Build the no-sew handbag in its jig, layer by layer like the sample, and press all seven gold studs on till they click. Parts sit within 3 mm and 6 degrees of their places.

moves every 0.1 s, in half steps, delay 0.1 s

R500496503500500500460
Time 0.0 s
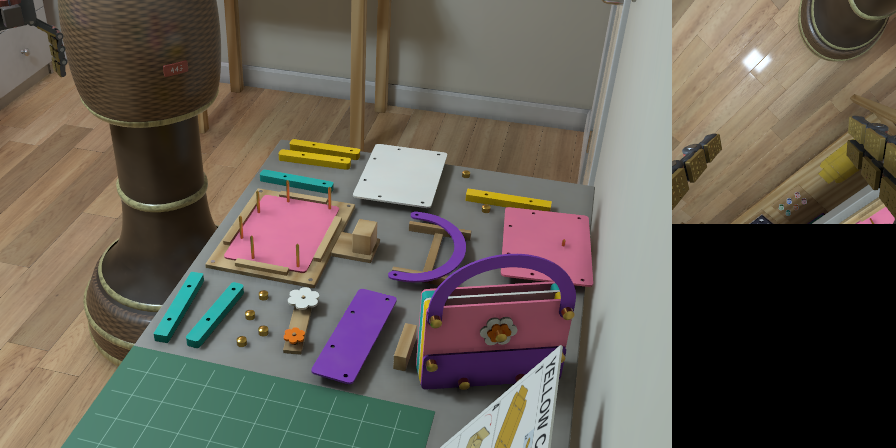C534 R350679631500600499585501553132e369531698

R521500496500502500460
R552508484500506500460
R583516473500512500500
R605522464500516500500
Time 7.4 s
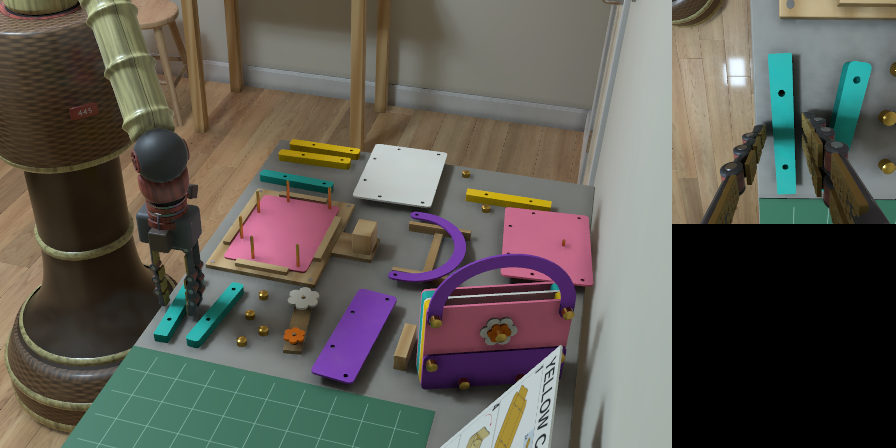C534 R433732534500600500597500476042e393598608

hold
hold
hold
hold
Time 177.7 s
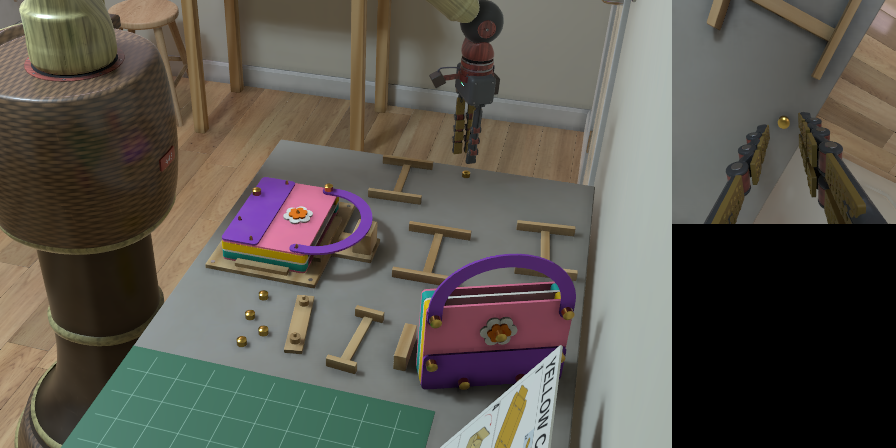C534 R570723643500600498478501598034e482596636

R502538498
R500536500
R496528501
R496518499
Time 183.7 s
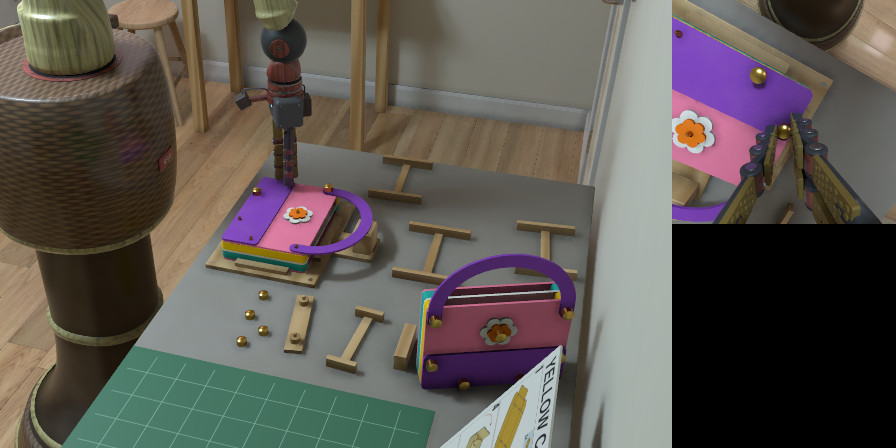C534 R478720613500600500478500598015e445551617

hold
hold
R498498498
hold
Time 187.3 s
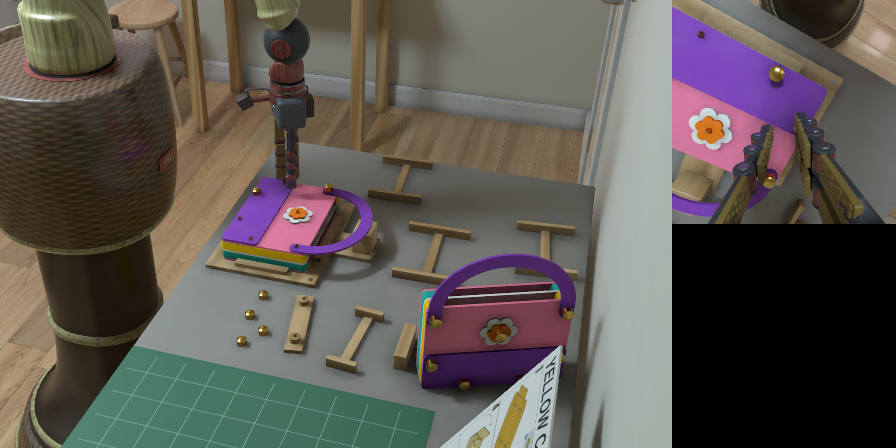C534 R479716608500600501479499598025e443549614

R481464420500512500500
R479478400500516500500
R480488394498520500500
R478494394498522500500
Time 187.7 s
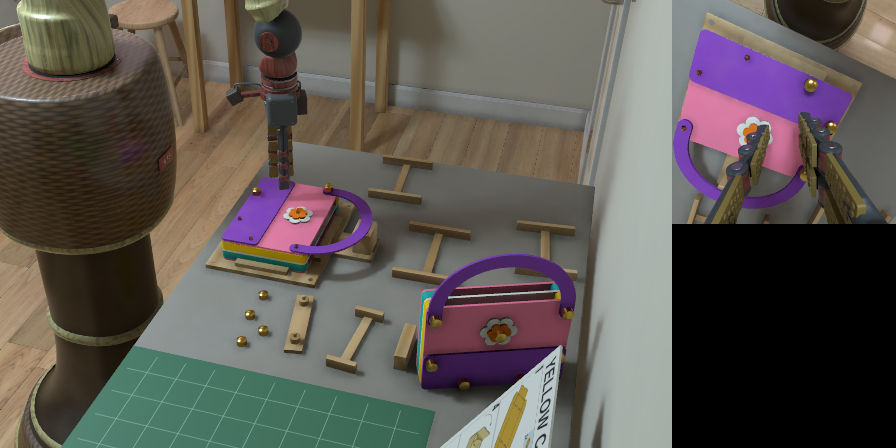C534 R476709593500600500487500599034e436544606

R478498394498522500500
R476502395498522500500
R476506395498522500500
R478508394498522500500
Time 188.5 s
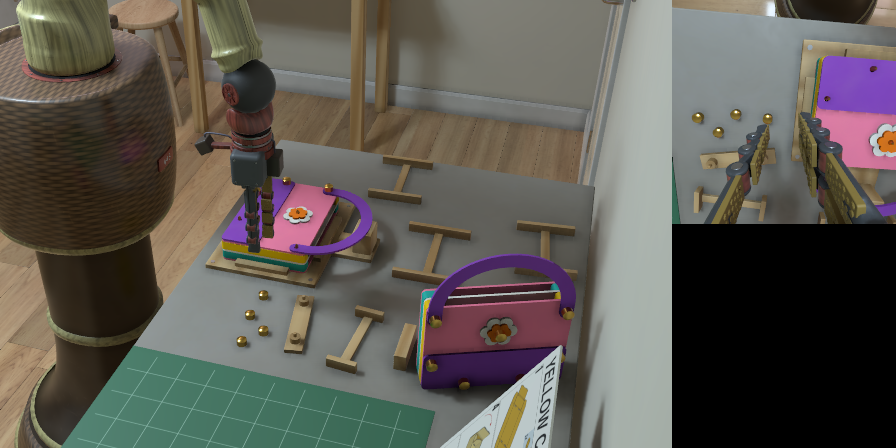C534 R466712547500600500519500598034e430550579

R484536426496514501500
R490532455496508501500
R494524481498504500500
R497510497
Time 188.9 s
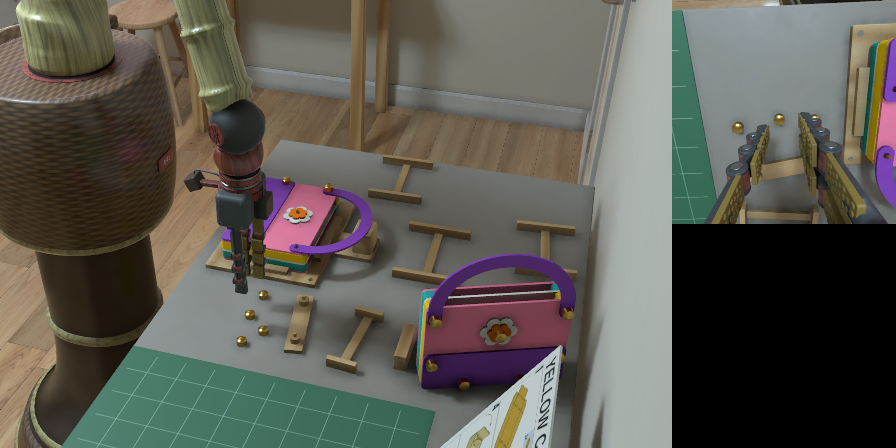C534 R463719530500600500529500596034e430558568

hold
R500498502
hold
R500500500
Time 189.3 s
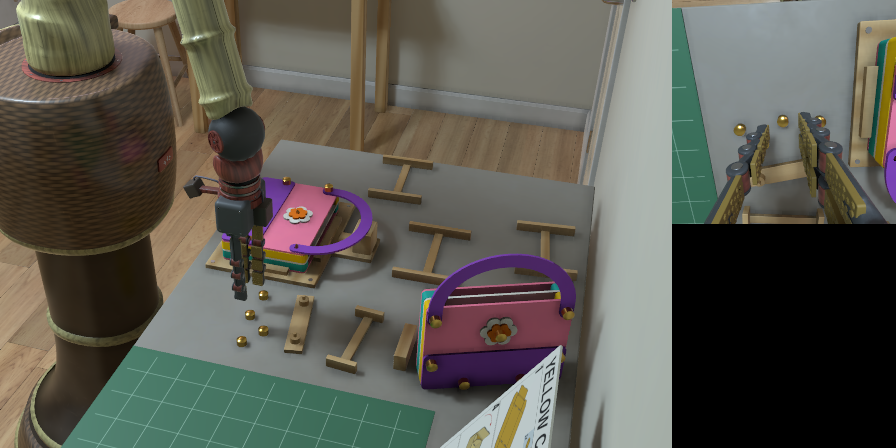C534 R463721530500600499530501595034e430559567

R503514497
R505534497
R504546499502500498500
R502546500
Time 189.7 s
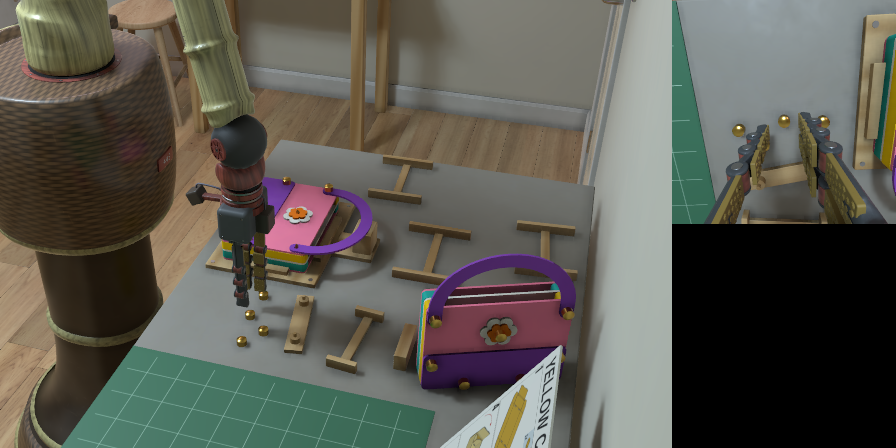C534 R464725529499600499530501595034e432563565

R500536500
R498524502
R497510505
hold
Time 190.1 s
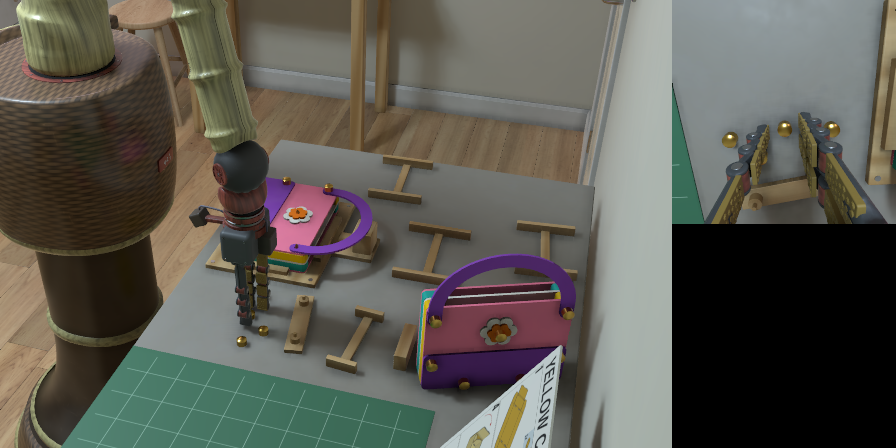C534 R464734528500600500530500595034e434570562

hold
hold
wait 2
R500496502
R501496504
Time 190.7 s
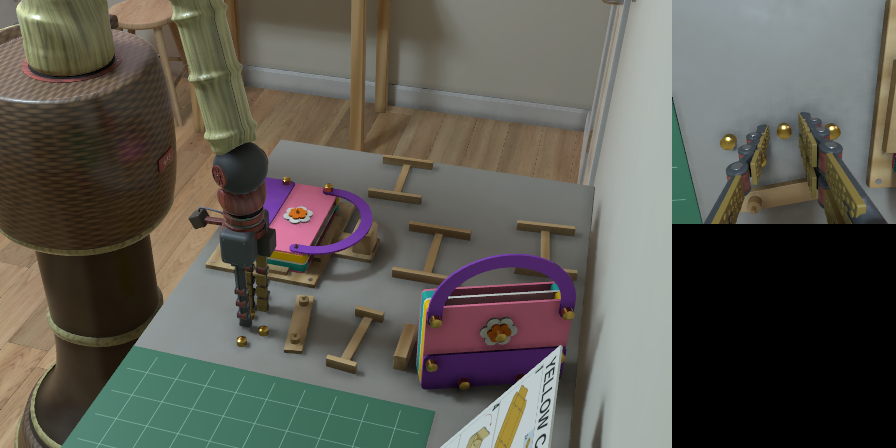C534 R464735529501600500530500595034e434570562

hold
hold
hold
R498496502500500500466
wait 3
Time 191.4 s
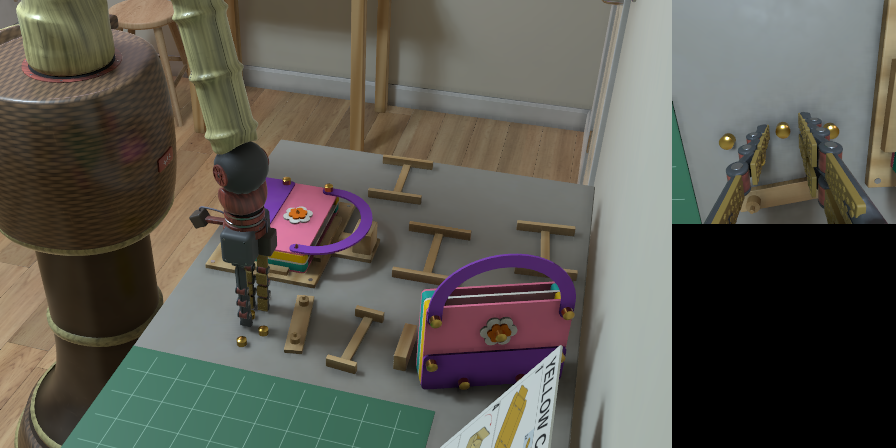C534 R464735529500600500530500595034e434570562

hold
hold
hold
hold
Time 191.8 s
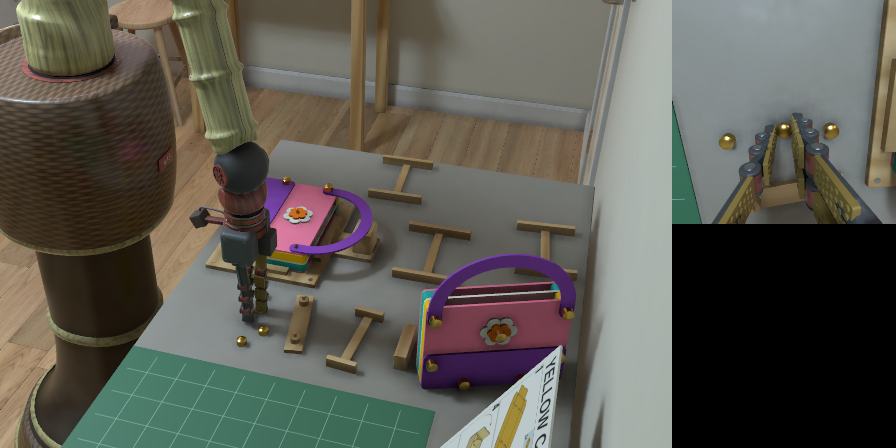C534 R464735529500600500530500595016e434570562

hold
hold
R499482504
R497458507
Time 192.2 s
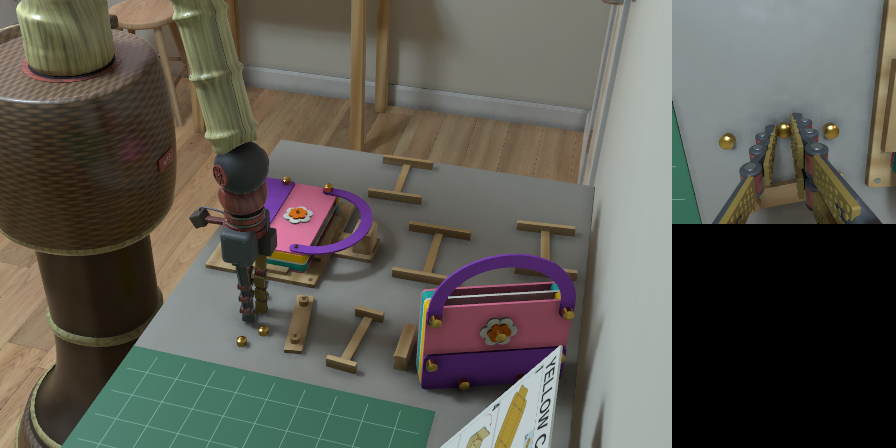C534 R464735529500600500530500595015e434570562

R496436521
R492428547
R489434572
R486450589
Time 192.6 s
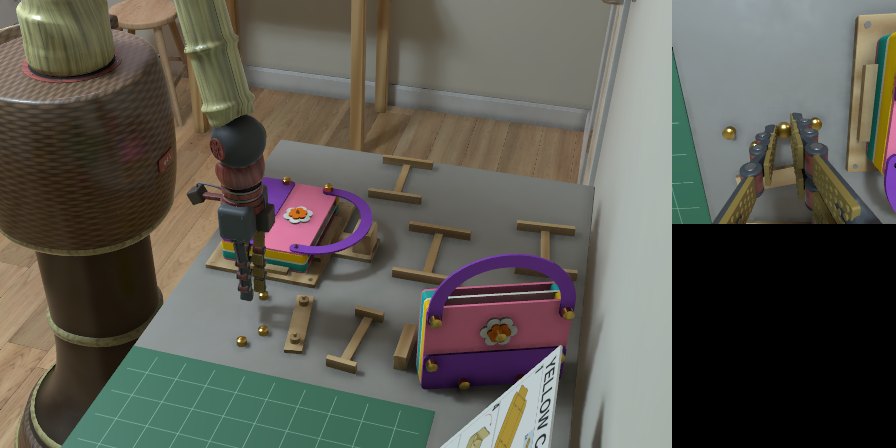C534 R464723534501600499530500595015e431560568

R486468597
R484480599
R482488600
R483492602
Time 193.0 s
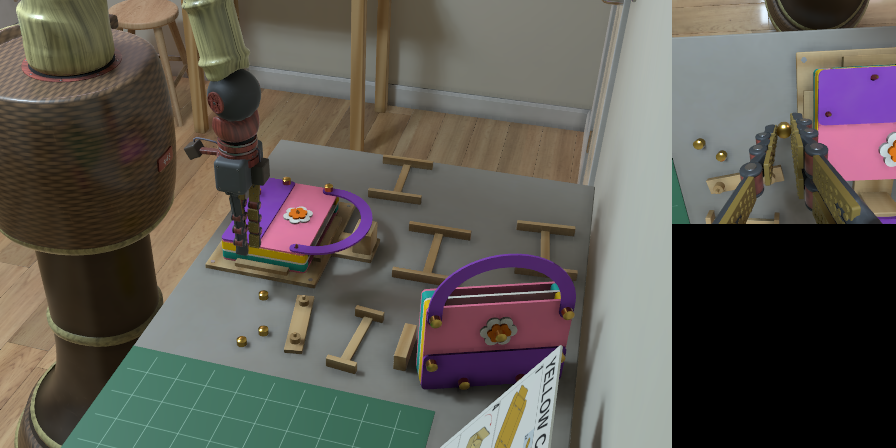C534 R461716554501600499530501595015e429550581

R484494597
R485498591
R489498572
R490500551
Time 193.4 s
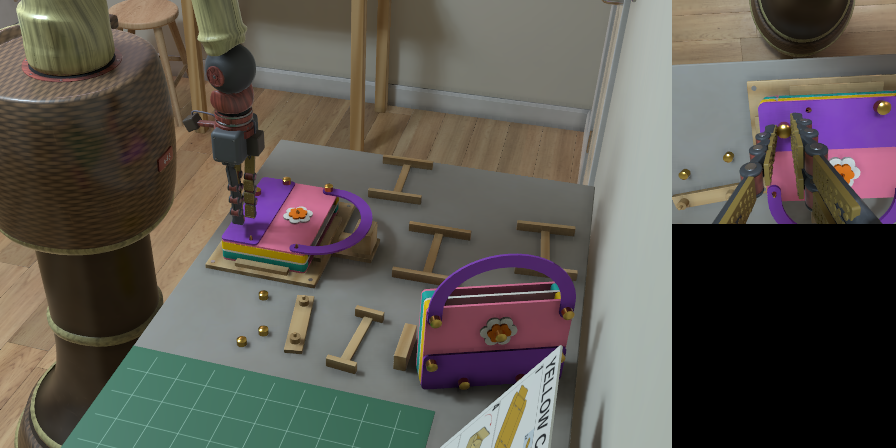C534 R458715575501600499530501595015e430546592

R494500530
R496498511500500500500
hold
hold
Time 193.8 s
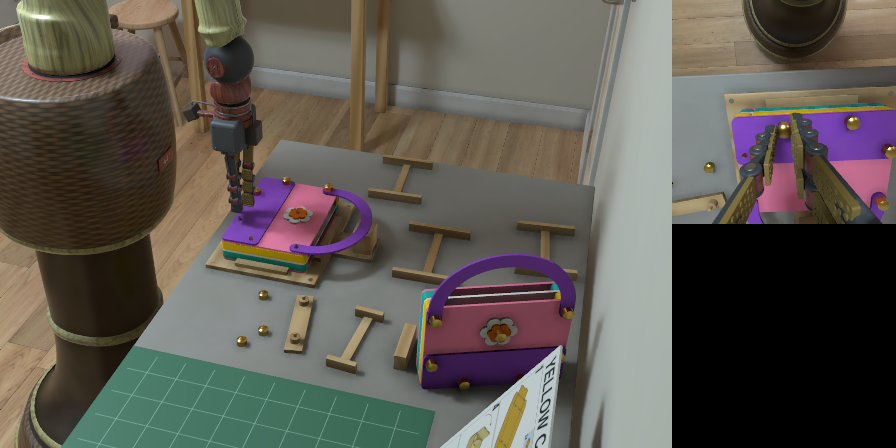C534 R457715582500600500530500596015e431545596

hold
hold
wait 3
R499502496
R499506494
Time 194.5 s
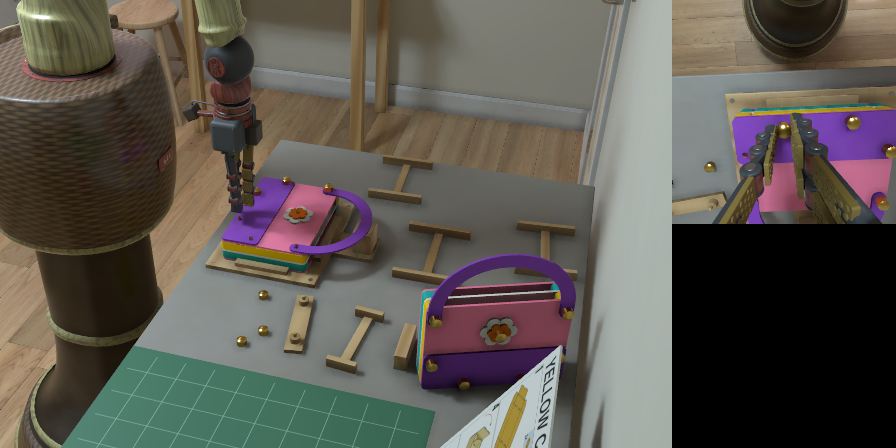C534 R457715582500600499530500596015e431545596

R497510495
R498510498
R498508500
R498506500
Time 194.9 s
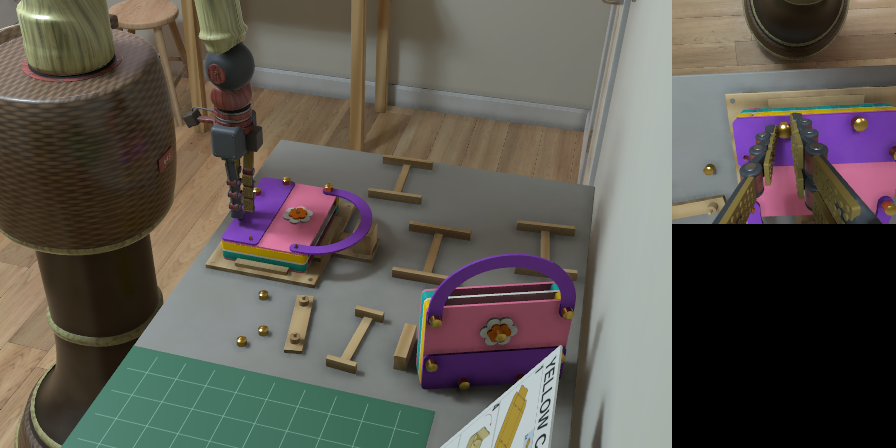C534 R457718581500600500530500595015e433547595

R496506501
R496506501
hold
hold
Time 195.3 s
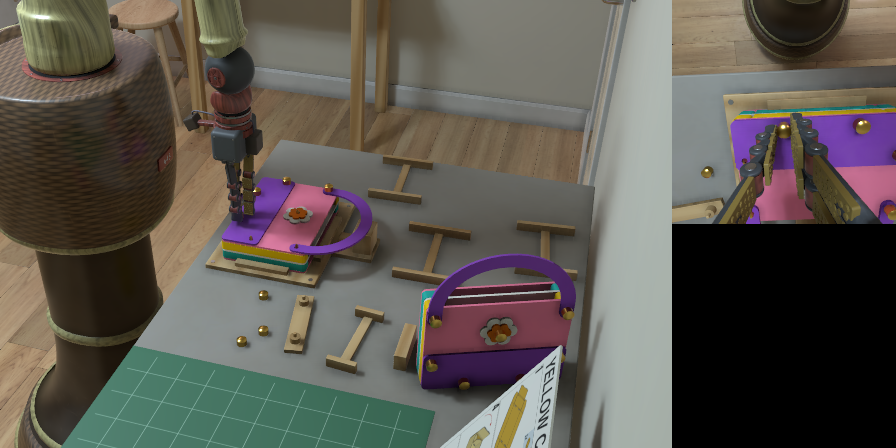C534 R457719581501600500530500596015e434549594

hold
R498498500500500500510
hold
hold
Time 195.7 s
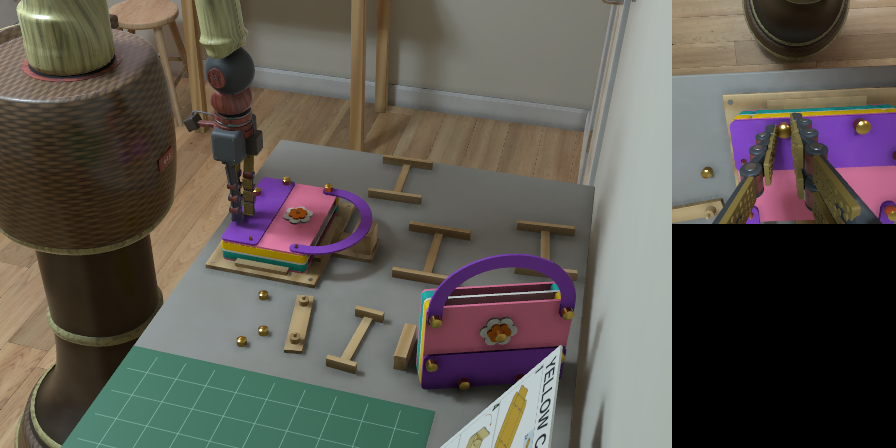C534 R457719581500600500530500595015e434549594

hold
hold
hold
R498494498
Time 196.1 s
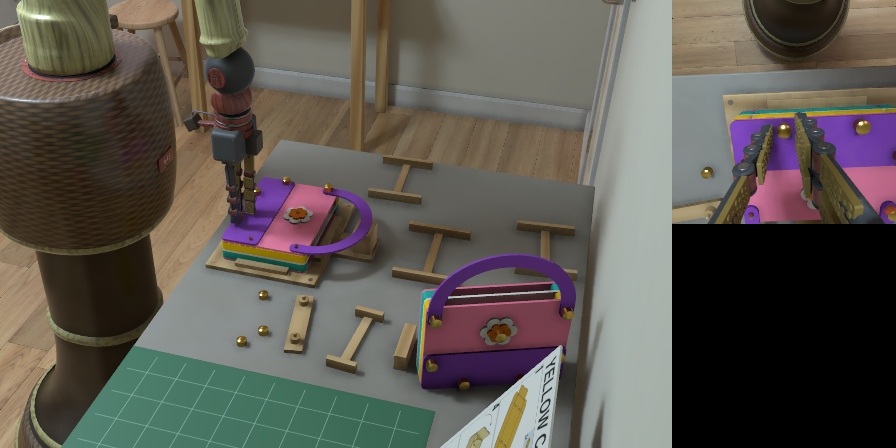C534 R457719581500600499530500595025e434549594

R498490498
R498488498502500500500
R498486498
R497488495
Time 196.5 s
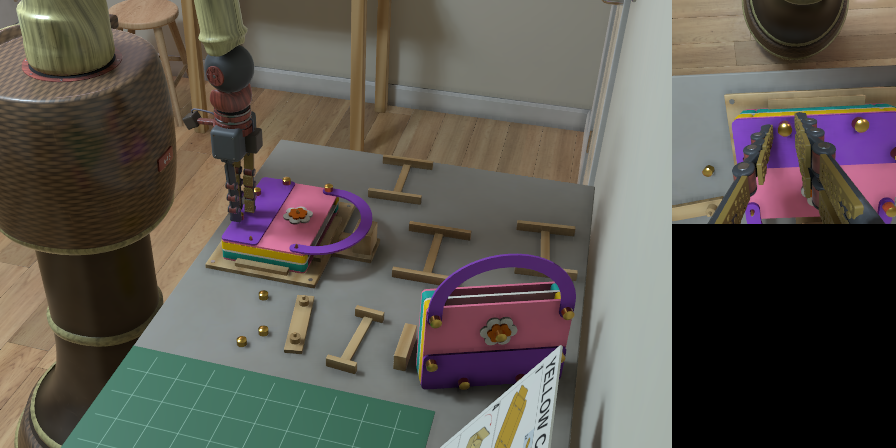C534 R456718581501600500530500596025e433548594

R494490493
R494492491
R496492489
R496496489
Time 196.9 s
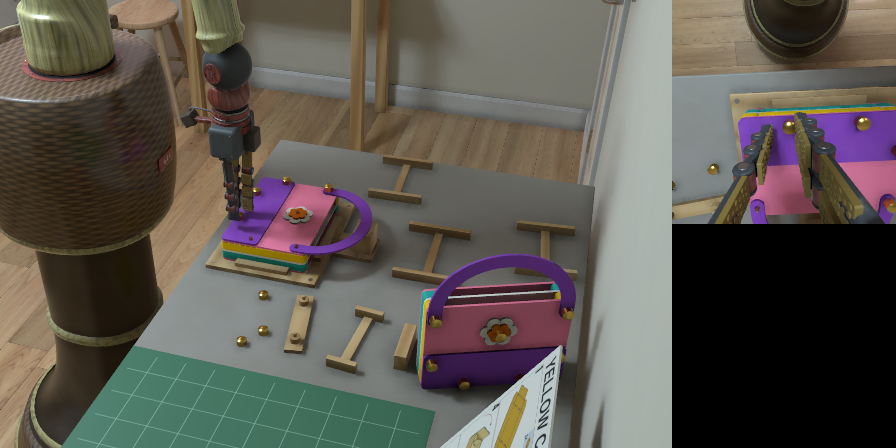C534 R456716579500600500530499595025e431547594

R496498491
R496498491
R496500493
R497506495
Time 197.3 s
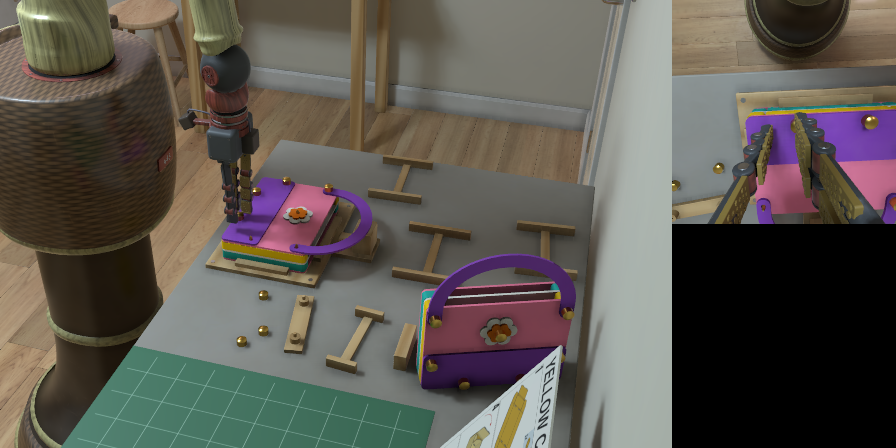C534 R455716577500600500530499595025e431547592

R498508498
R498508498
R498512500
R498516500
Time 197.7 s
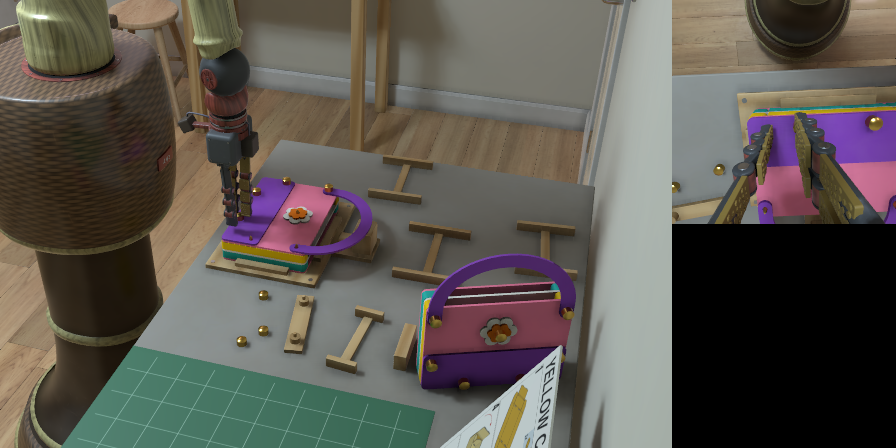C534 R455717577501600501530499596025e431548591

R498520498
R496526499498500502500
R496528499
R496532499
